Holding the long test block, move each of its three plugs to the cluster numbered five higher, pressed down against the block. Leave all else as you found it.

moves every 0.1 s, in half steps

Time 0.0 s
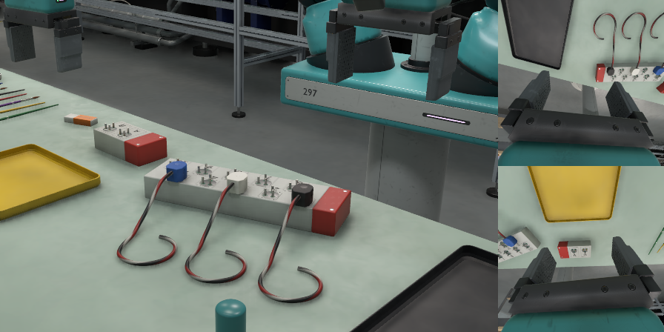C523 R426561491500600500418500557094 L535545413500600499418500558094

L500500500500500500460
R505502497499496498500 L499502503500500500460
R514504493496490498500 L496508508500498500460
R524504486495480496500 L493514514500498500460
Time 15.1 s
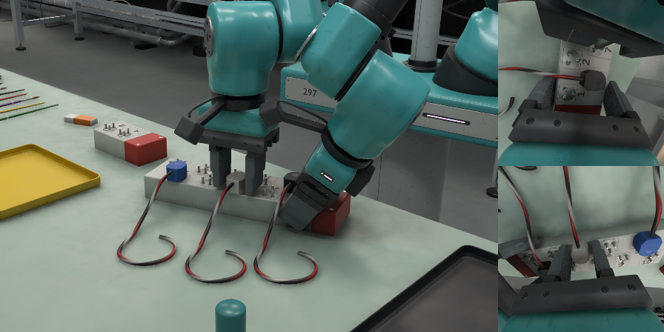C523 R497592454500600500408500540032 L518595451459583538539479589080

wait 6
L500508500
R500498500 L500516500
R500492500 L500520500
R500486500 L500522500
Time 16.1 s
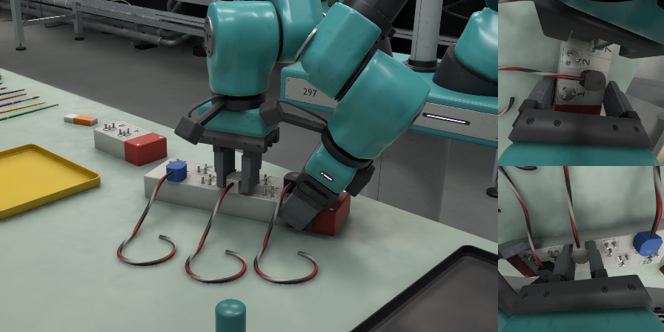C523 R497592454500600500408500540025 L518595451459583538540479589079

R500478500
R500472500
R500470500
R499476503
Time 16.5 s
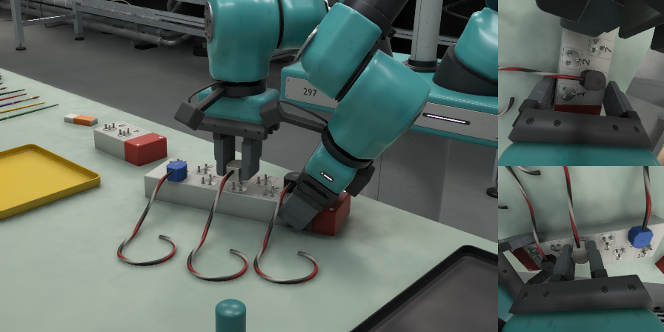C523 R497588454500600500408500540025 L518595451459583538540479589079

R496492515 L500520500
R493500529 L500518500
R491502537 L500516500
R491502537 L500514500
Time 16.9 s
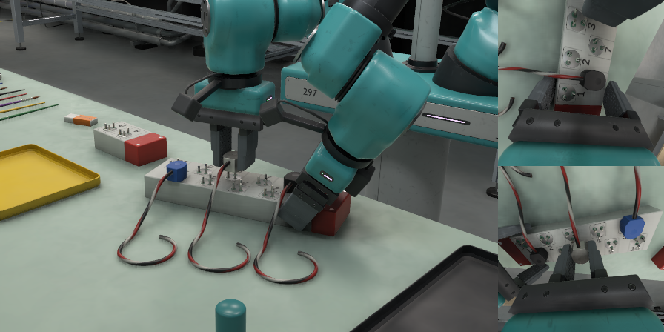C523 R496587459500600500408500540025 L518595451459583538540479589079

R494504528
R497504514
R499506506
R500508500
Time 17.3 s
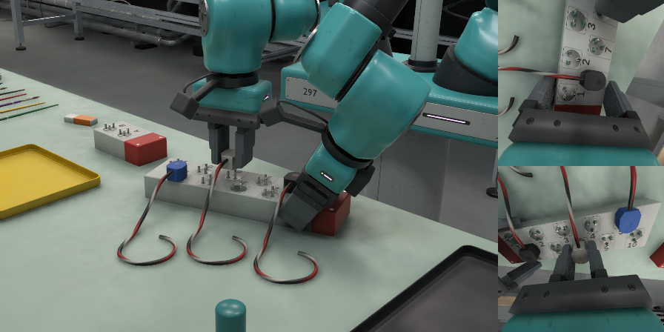C523 R495588463500600500408500540025 L518595451459583538540479589079

hold
R500504500
hold
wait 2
R500502500
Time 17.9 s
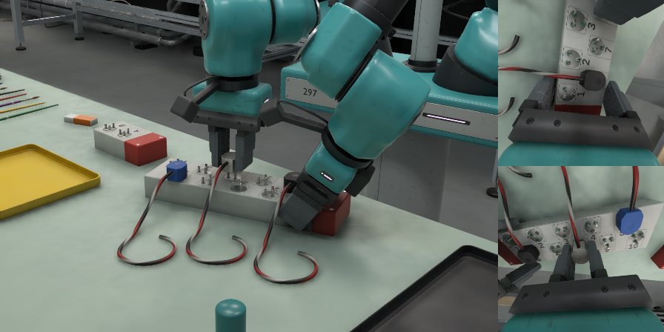C523 R495589463500600500408500540025 L518595451459583537540480589079

R500504500
R500508500
R500510500
R500510500
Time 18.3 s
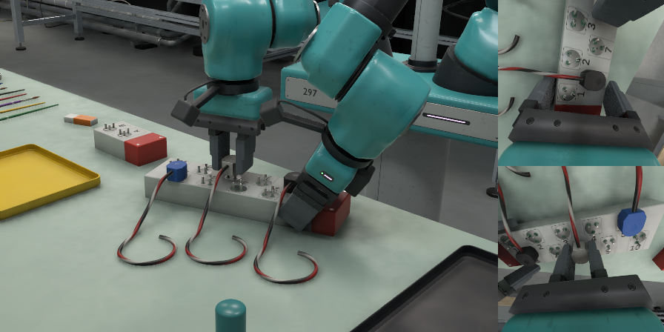C523 R495590463500600500408500540025 L518595451459583537540480589079

R500512500
hold
hold
hold
R499514503
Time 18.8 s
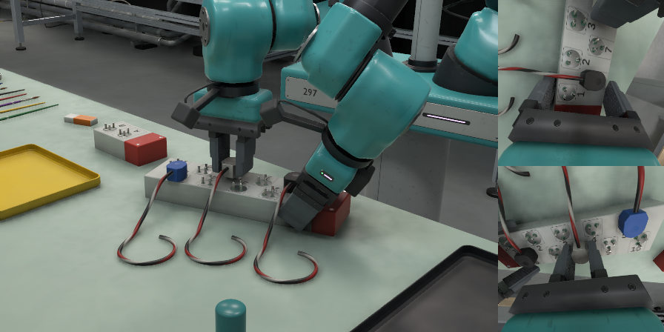C523 R495591463500600500408500540025 L518595451458583537540480590079

R499522503
R499526503
R501528504 L500512500
R501524504 L500510500
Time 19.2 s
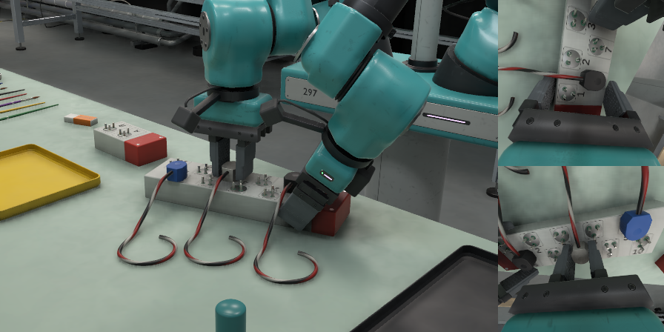C523 R495592463500600499408500540025 L518595451458583537540480590079

R501520504 L500506500
R499512503
R501504502
R500498500
R500494500
hold
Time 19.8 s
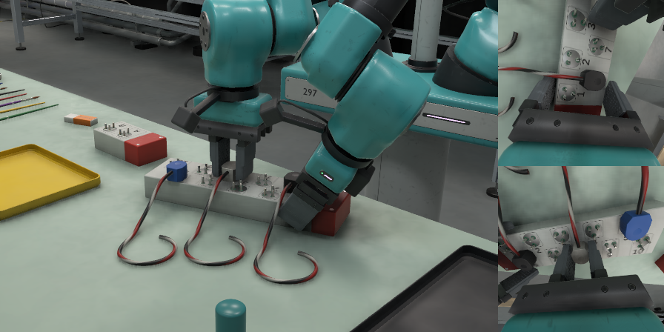C523 R495592463500600500408500540025 L518595451459583537540480589079

hold
R500500500 L500500500500500500500
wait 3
R500500500500500500512 L500500500500500500515
hold
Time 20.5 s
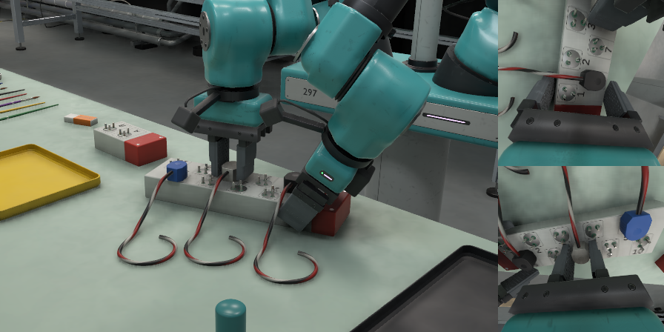C523 R495592463500600500408500540032 L518595451459583537540480589086

hold
hold
R500494500 L504492495
R500478500 L514476486
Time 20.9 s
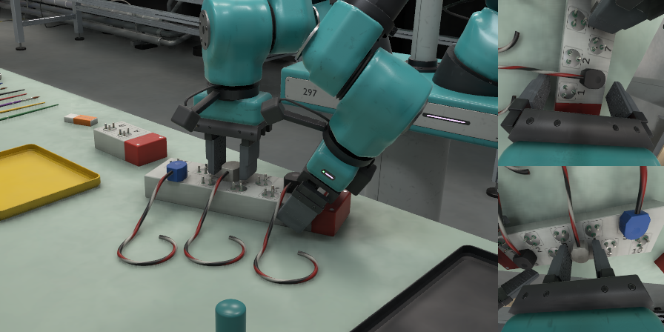C523 R495591463500600500408500540037 L519594450459583537540480589094

R497466499 L524458479
R488464501 L528444474
R476472499 L516442480
R457484500 L480452499
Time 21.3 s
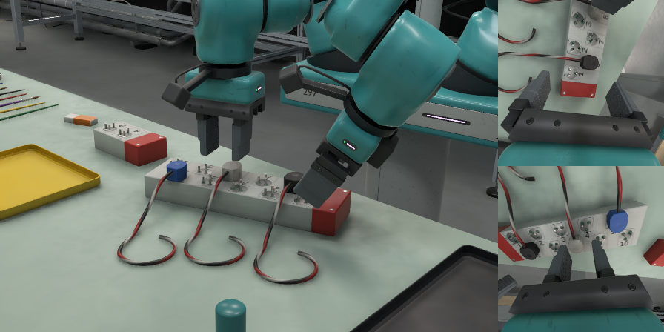C523 R491584463500600500408500540037 L523582446458583537540480590094

R441494501 L445468518502500499500
R433502501 L425486531
R441508501 L425498535
R460510501 L444504528
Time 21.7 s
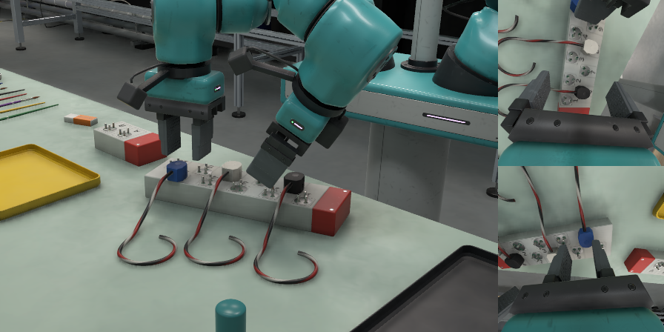C523 R478585463500600500408500540037 L508579452459583538540479589094

R476508499 L467504515
L484504506
R497502499
hold
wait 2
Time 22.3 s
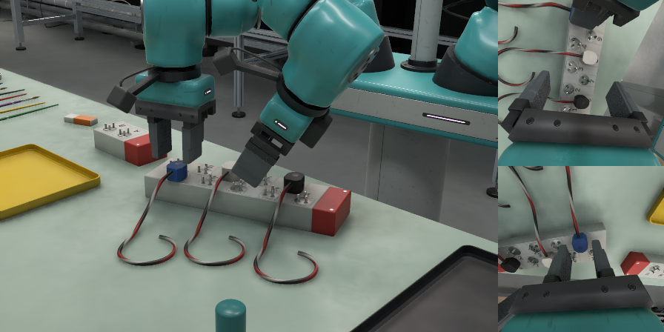C523 R476586463500600500408500540037 L505580453459583538540479589094

R500508500 L494518509
R502516499 L483536518
R501520497 L477548523
R500520500 L477550523
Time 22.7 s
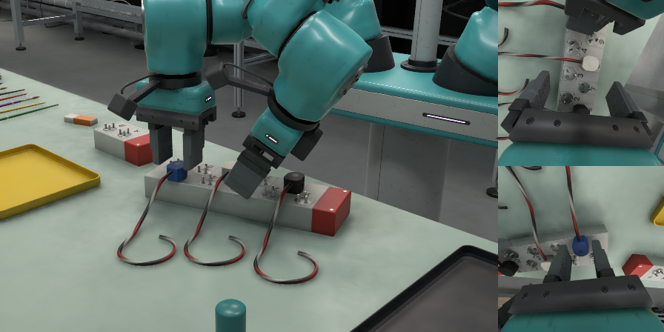C523 R476589463500600500408500540037 L502586456459583538540479589094

R500518500 L479544519
R500514500 L482534517500500500490
R500510500 L488522511
R500506500 L493510504
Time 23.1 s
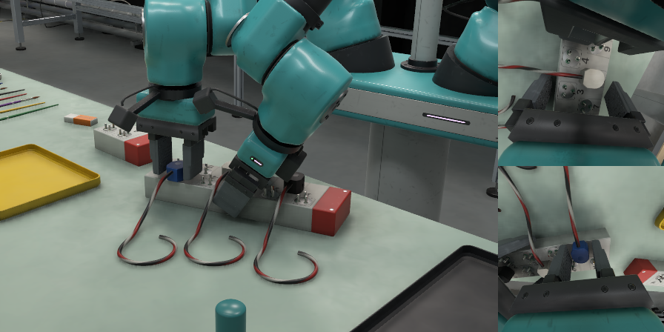C523 R476592463500600500408500540037 L498594460459583538540479589085

L498504501
hold
R500500500500500500477 L500500500500500500478
hold
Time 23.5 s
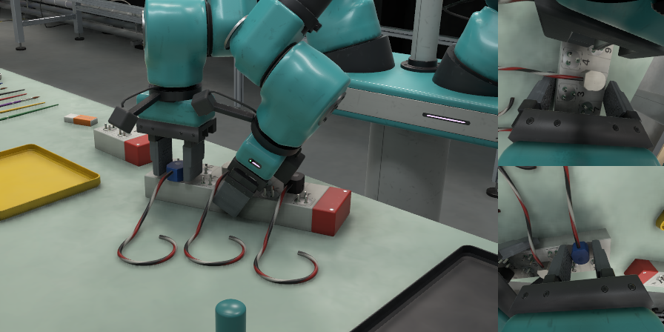C523 R476592463500600500408500540033 L497595460459583538540479589080

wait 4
R500498500 L500508500
L500514500
R500492500 L500518500
R500486500 L500520500
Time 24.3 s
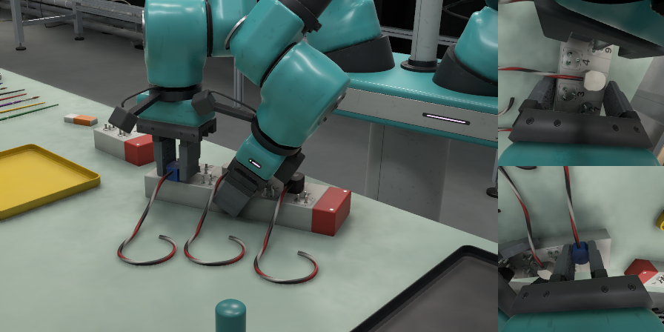C523 R476592463500600500408500540025 L497595460459583538540479589079

R500478500
R500472500
R500470500
R499476503
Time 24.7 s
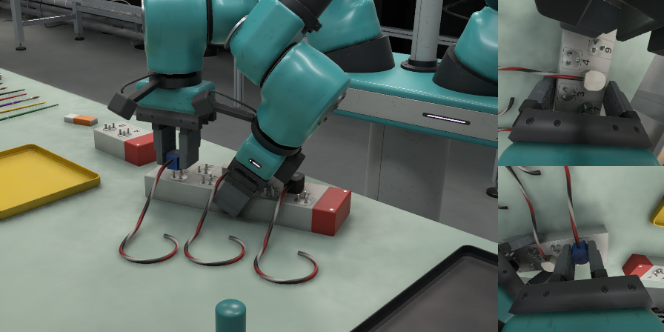C523 R476588463500600500408500540025 L497595460459583538540479589079

R496492515
R494500531 L500518500
R491502537 L500516500
R491500537 L500514500
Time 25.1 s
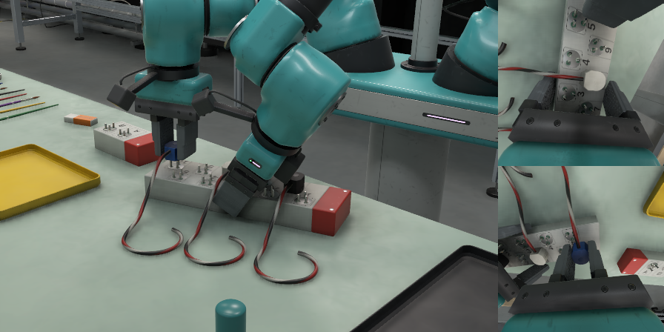C523 R475587470500600500408500540025 L497595460459583538540479589079

R494504528
R496504515
R499506506
R500506500
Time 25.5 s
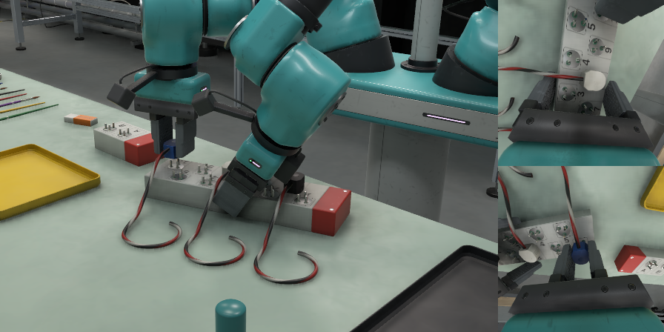C523 R474588473500600500408500540025 L497595460459583538540479589079

R499506498
R499504498
R500502500
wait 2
R500502500
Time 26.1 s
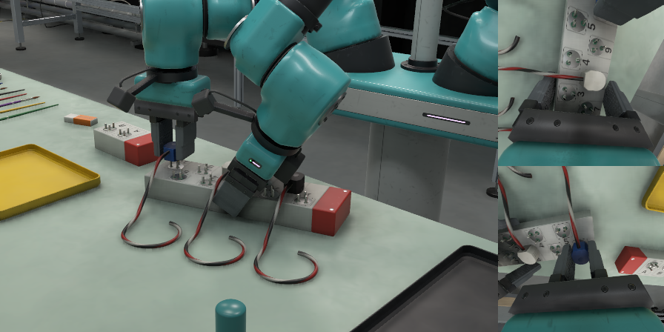C523 R474589473500600500408500540025 L497595460459583538540479589079

R500506500
R500508500
R500510500
R502512499
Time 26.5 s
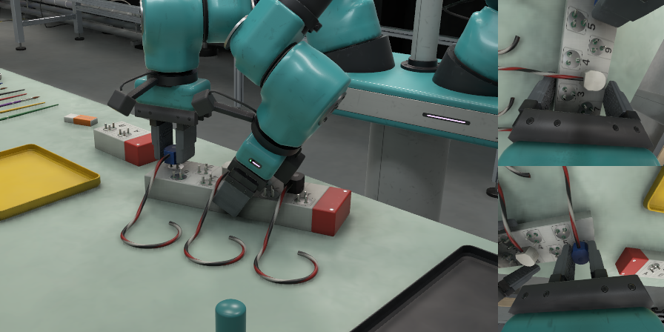C523 R474590473500600500408500540025 L497595460459583538540479589079

R500512500
R500510500
hold
hold
R501516502
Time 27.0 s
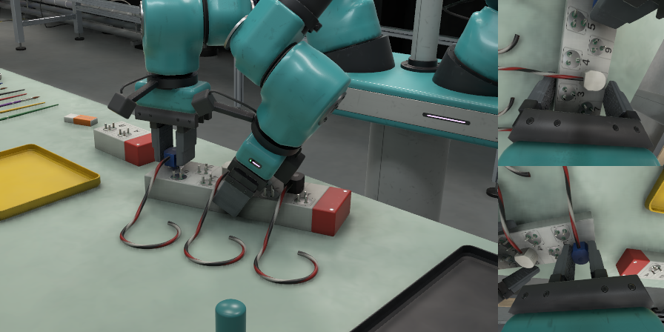C523 R474591473500600500408500540025 L497595460459583538540479589079

R501522502
R502526503
R502530503
L500510500
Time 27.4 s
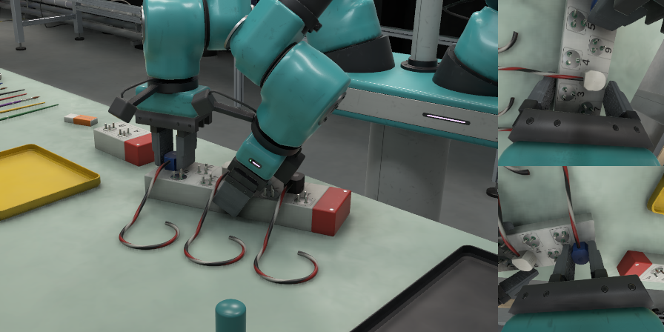C523 R474593473499600499408500540025 L497595460459583538540479589079

L500508500
R502514503
R501504502
R500498500
R500494500
hold
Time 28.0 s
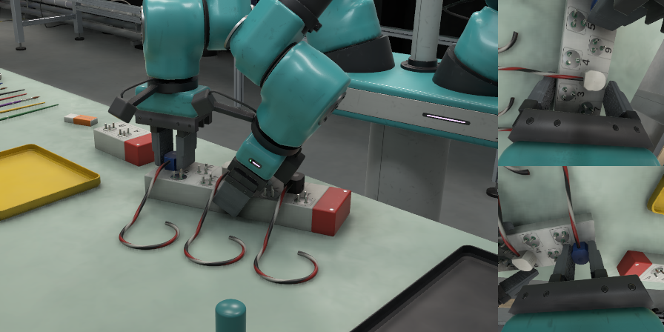C523 R474593473500600499408500540025 L497595460459583538540479589079

hold
R500500500 L500500500
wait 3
R500500500500500500512 L500500500500500500515
hold
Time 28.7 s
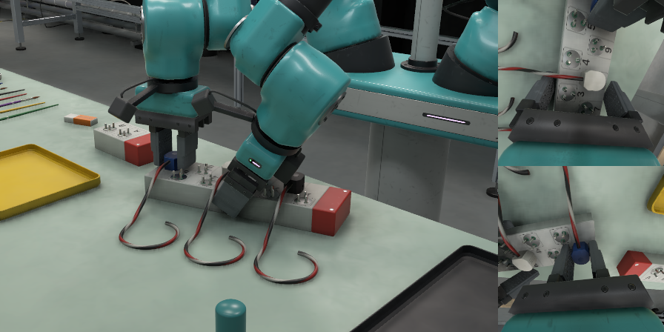C523 R474592472500600499408500540033 L497595460459583537540479589088

hold
hold
R500496500 L505494497
R500482500 L516476487
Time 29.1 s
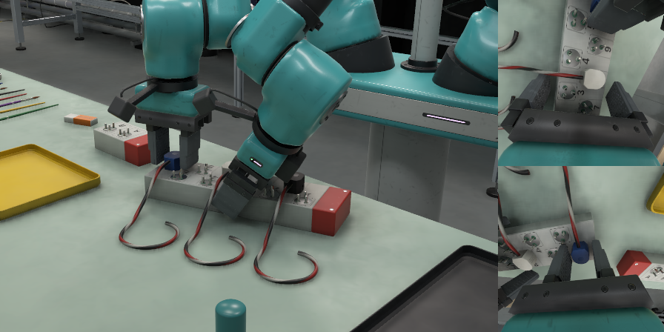C523 R474592473500600500408500540037 L498594460459583538540479589094

R500470500 L525454476
R499462503 L533438471
R492454513500500500524 L544432468
R478446529 L555436471
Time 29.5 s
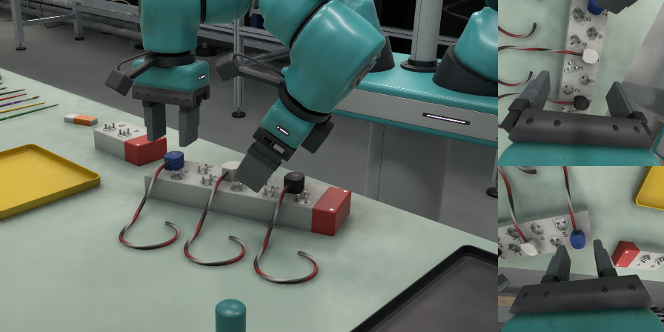C523 R473582474500600499408500540045 L507580453459583537540479589094

R468440543 L563446472
R462436552 L565452476
R463438553 L563460480
R464444550 L555464482
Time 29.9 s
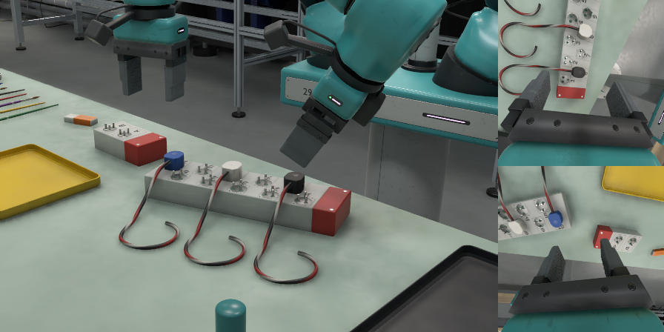C523 R465569486500600499408500540061 L521570448459583537540479589094

R468452543 L549468484
R478466532 L537478487
R486478519 L524486493
R492490510
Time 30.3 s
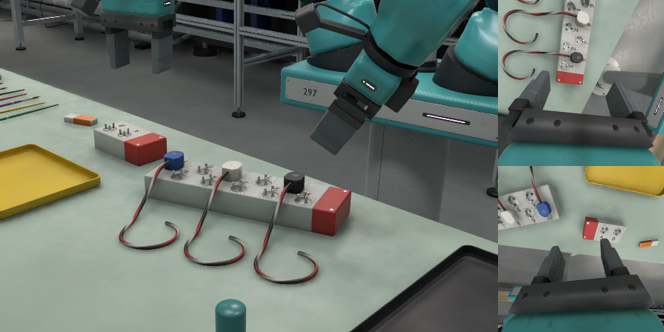C523 R461562491500600499408500540061 L528566446459583538540479589094

L502498499
hold
hold
hold
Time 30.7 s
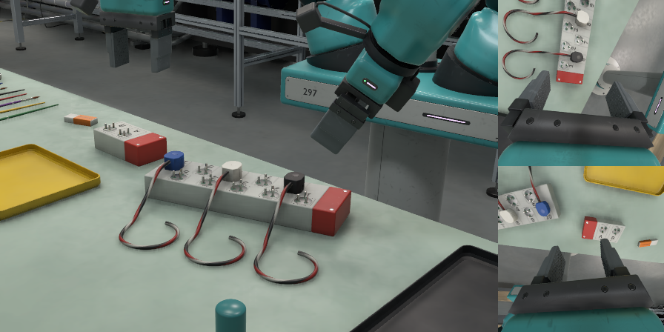C523 R460562492500600499408500540061 L528566446459583538540479589094

hold
hold
hold
hold
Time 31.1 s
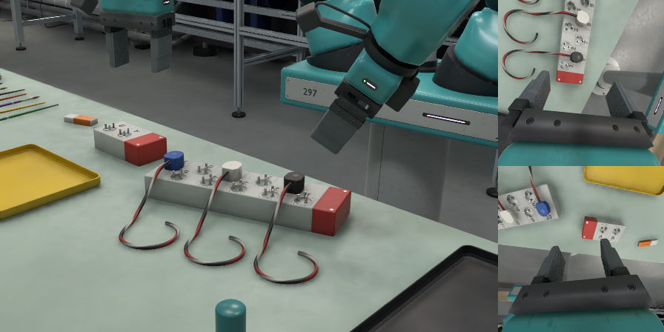C523 R460562492500600499408500540061 L528566446459583538540479589094

done
